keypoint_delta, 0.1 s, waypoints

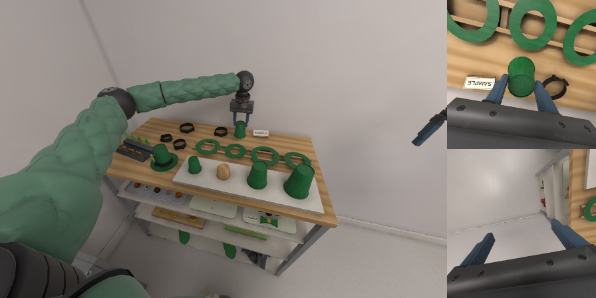R 645 274 345, 0 100 0, -97 0 25, 110. L 88 400 687, 0 100 1, -97 0 25, 50. Base. Head 14 39. Camera 515, 0 64 77, 100 1 0

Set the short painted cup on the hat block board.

R499500501501499498501500498 L467473414504501498496501500 B500500500 E501500
